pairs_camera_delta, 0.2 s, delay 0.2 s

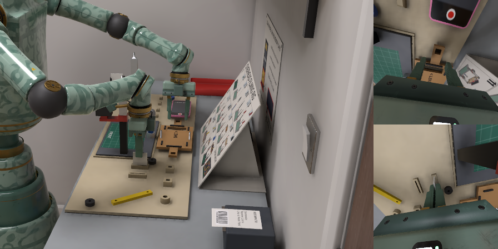R -140 82 1523, -4 92 39, 5 -39 92, 2. L -31 -30 1811, -5 98 20, 100 6 -3, 48. Base. Camera 741, 4 -92 -39

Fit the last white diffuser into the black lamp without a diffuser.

R: position x=+0 y=-9 z=-4 rotation rx=+0.0 ry=+0.0 rz=-0.1 grip=-2 | L: position x=+0 y=+0 z=+0 | base forward=+0 left=+0 turn_left=+0.0
